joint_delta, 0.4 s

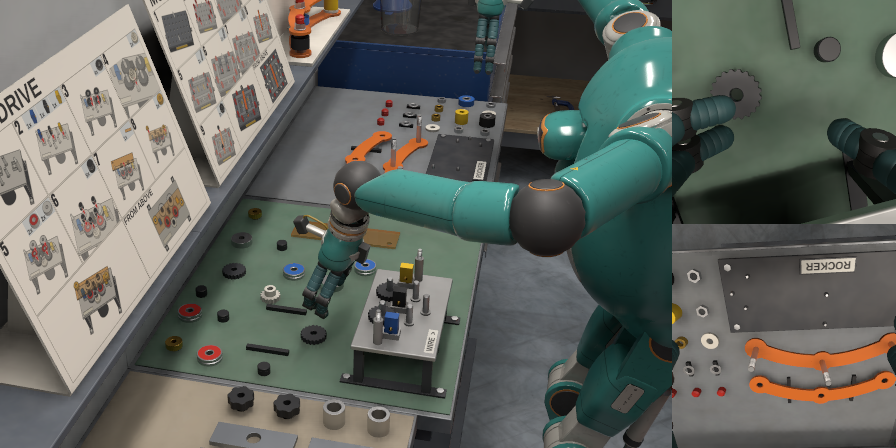R joints 81 92 -38 126 -63 105 150, 321 -296 254, 0 0 -100, -1 100 0, 126, tips 0 -75 146, 12 74 147, -12 74 147. L joints 74 87 -69 101 -84 63 -72, 499 361 68, 23 -15 -96, -25 -96 10, 54, tips 0 34 136, 12 -35 137, -12 -39 143. Torso joints 473. Base. Camera 216 1522 919, 20 -83 -52, -97 -23 0

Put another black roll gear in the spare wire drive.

L546446485433445607838496t500501495i500503493m500506487 B500500500
